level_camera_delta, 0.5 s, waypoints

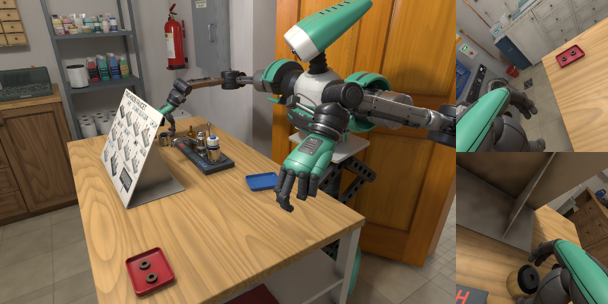R -297 468 1190, 0 100 -1, -96 0 -28, 62, tips 15 8 124, 23 85 125, 6 85 125, -10 40 66, -21 39 60. L 128 348 501, 0 100 0, 75 0 66, 40, tips 14 -19 124, 24 -74 125, 7 -74 125, -10 -40 66, -21 -39 59. Base. Camera 519, -1 43 90, 100 3 0

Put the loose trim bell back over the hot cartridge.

R500512500499501500468t500515499i500490499m500490499r500500498l500500498 L500500500500500500500t500500500i500500500m500500500r500500499l500500500 B500500500
